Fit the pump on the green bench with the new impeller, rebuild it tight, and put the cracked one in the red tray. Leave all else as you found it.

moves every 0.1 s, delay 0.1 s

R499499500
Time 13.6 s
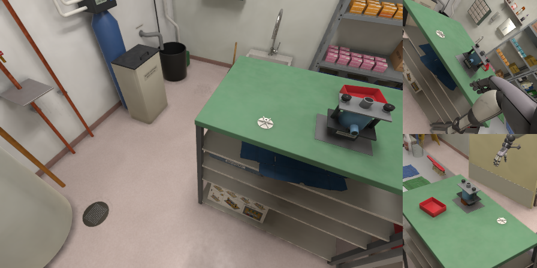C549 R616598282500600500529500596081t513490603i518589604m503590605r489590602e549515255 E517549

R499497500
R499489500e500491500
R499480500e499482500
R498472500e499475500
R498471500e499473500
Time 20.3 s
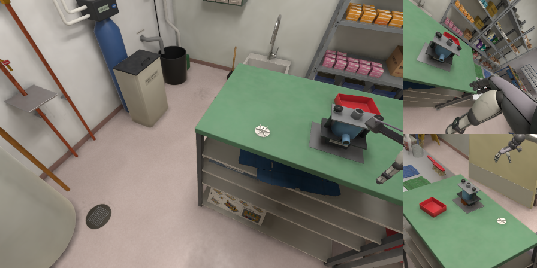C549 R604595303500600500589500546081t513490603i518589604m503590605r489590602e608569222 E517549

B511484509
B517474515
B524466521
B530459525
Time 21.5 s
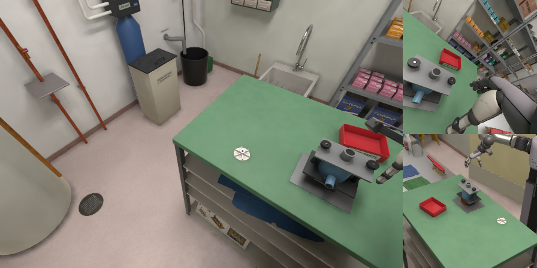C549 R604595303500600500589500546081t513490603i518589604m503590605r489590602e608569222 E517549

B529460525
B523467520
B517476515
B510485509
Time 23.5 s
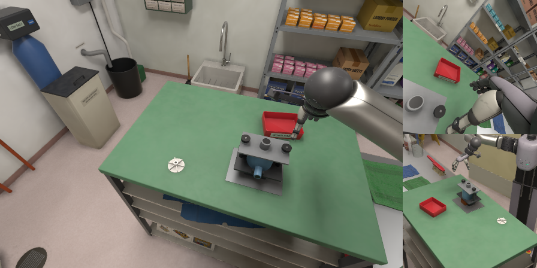C548 R552595345500600500554500584081t513490603i518589604m503590605r489590602e596569277 E486548

hold
hold
hold
hold
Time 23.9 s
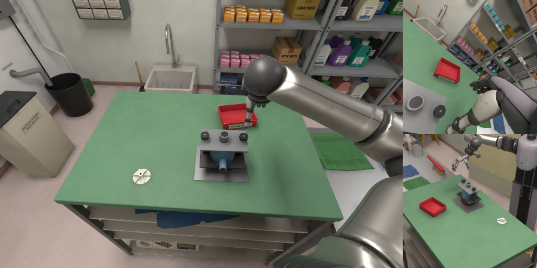C548 R534595352500600500541500591081t513490603i518589604m503590605r489590602e588569291 E478548

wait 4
Ri501500500r500491501
Rm501500500r500464495
Ri502500500m502500500r502447473
Rr502458456
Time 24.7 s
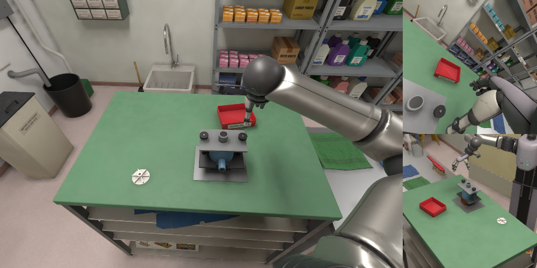C548 R534595352500600500541500591081t513490603i519589604m504590605r489564601e588569291 E478548

hold
Rr501496482
Rr500499494
Rt500501500i500499500m500499500r500500496
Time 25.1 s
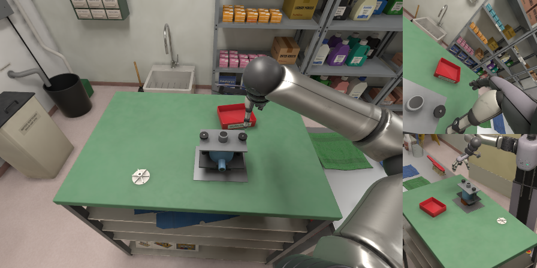C548 R534595352500600500541500591081t513489603i520589604m505590605r492533559e588569291 E478548

R498502498500502500500t500509501i500488501m500491500
R497505496500504500500t500512501i500485501m500488500r500501498
R495515494500508500500t500514501i500487500m500488500
R493527492500513499500t500513500i500489500m500488500
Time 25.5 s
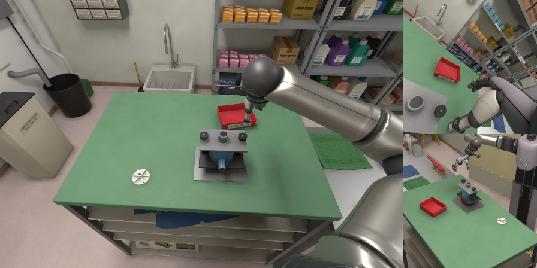C548 R534596351500600500543500590066t513499604i520576605m505580605r491534556e588569292 E478548

R493533493500515499500t500512500i500490500m500488500
R495532494500514500500t500506500i500495500m500489500
R497522497500510500500t500505500i500496500m500495500
Rt500499500i500499500m500499500
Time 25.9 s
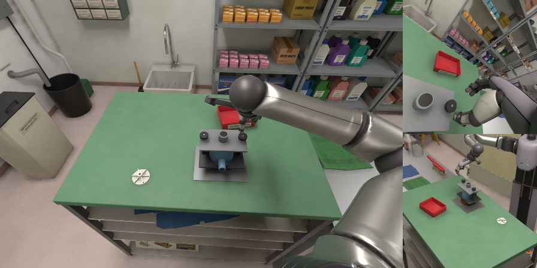C548 R532607349500600500557500582042t513511605i520566605m505566605r491534556e586570294 E478548

Rt500511499i500494500m500496499r500500499
Rt500502500i500499500m500499500r500499500
Rt500510499i500495499m500494499r500500499
Rt500497500i500502500m500501500r500500501
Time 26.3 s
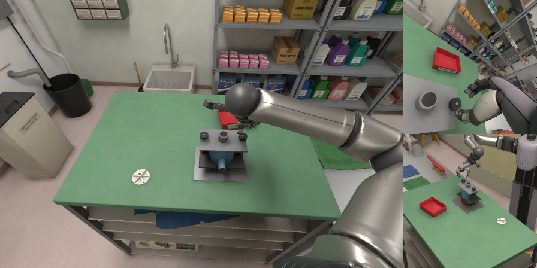C548 R532609349500600500559500580034t513517604i520562605m505564605r492534555e585570295 E478548

R499501499t500497500
R499505499
R499511499
R499515500
